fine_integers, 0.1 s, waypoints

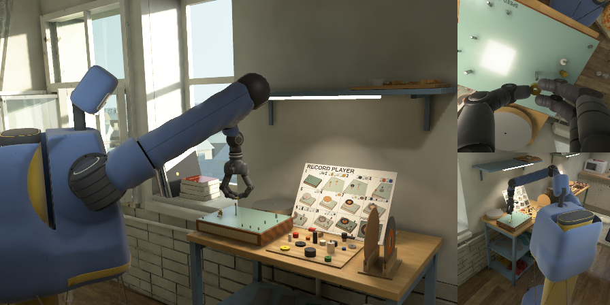R 702 134 140, 1 0 -100, -71 70 -1, 8, tips 0 -16 159, 15 16 161, -15 13 159. Base. Camera -71 -1486 623, 41 90 -15, 91 -42 -3
70198,13400,14018,-12148,28884,-138,776,0,-1584,15854,1517,1573,16107,-1517,1310,15940,0,0,0

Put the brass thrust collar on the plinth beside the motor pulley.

69647,14166,13197,-12131,28902,-33,0,0,-1195,15658,1517,778,15697,-1517,1379,15967,16,-8,8
